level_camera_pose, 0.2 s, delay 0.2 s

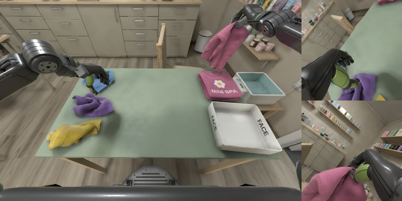R 426 221 663, 1 73 69, 1 -69 73, 0, tips 13 45 122, 21 56 125, 4 58 126, -13 51 122, -28 53 109. L -218 359 354, 0 100 -1, -43 -1 -90, 51, tips 15 -14 125, 21 -80 125, 4 -80 125, -12 -80 122, -28 -83 109. Base. Head 0 52. Camera 520, 0 79 61, 100 0 0
R606555416501573569501431573000t500500500i500500500m500500500r500500500l500500500 L446590338500600499457499410051t500500500i500500500m500500500r500500500l500500500 B500500500 E500500

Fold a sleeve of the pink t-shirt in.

R607556417501571570501430571000t506525486i498481492m501489495 L446590338500600499457499410052i500499500
